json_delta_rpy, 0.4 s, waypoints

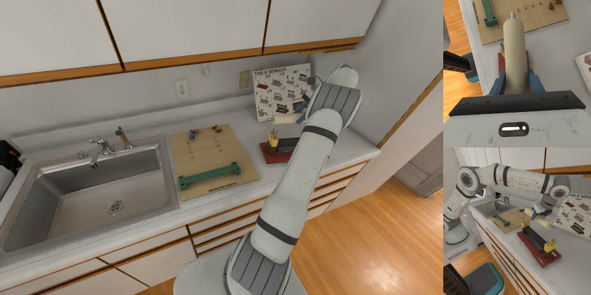R 481 -444 201, 15 55 -82, 96 -27 -1, 43. Base. Camera 0 118 650, 67 -27 -69, -38 -93 0

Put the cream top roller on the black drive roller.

{"arm": {"position": {"x": -27.8, "y": -24.5, "z": -41.6}, "rotation": {"roll": 0.0, "pitch": 0.0, "yaw": -0.5}, "grip": 0.30}}
